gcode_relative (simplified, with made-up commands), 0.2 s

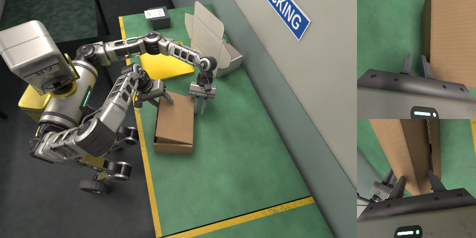R 416 52 119, 50 3 -86, -86 -5 -50, 58. L 569 73 61, -5 -57 -82, -100 9 0, 20. Base. Camera 537 -459 881, -6 50 -86, 99 12 1

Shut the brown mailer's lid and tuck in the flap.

T1 G91 G1 X-1.7 Y-0.3 Z-1.8 A-0.4 B7.2 C0.0 S57.9
T2 G91 G1 X0.0 Y0.0 Z0.0 A0.0 B0.0 C0.0 S20.4
